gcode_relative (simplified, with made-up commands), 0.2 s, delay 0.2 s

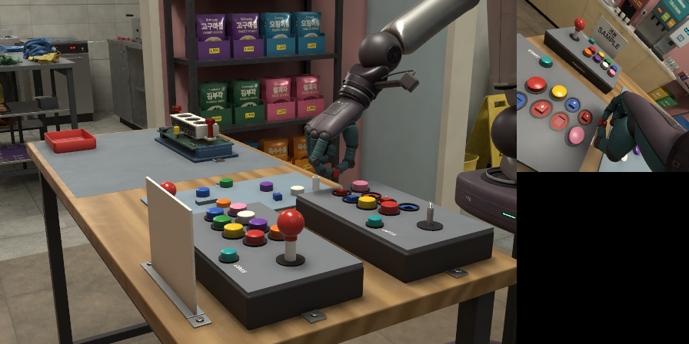R 539 47 67, 0 0 -100, 99 17 0, 3, tips 18 33 107, 18 59 108, 7 43 71, -10 41 64, -22 40 57. Camera 1038 922 363, -36 -89 -28, -92 38 -1

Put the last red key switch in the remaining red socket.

G91 G1 X-8.0 Y13.7 Z-14.1 A0.4 B0.3 C-1.3 S2.0
